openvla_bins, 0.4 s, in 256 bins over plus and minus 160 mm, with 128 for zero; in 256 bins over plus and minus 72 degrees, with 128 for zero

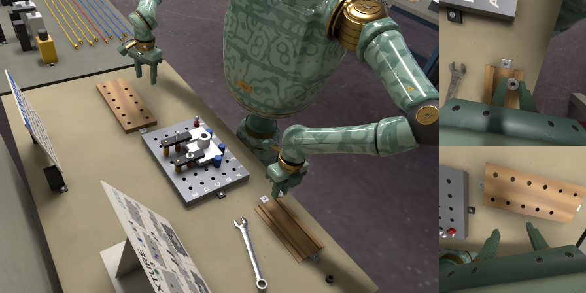R -263 -246 1201, -11 72 69, -85 -43 31, 56. L 177 135 991, -10 71 69, 86 -29 41, 24. Base. Camera 1681, 10 -71 -69

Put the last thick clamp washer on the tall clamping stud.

128 128 128 128 128 128 129 67 71 119 123 161 160 44 128 128 128
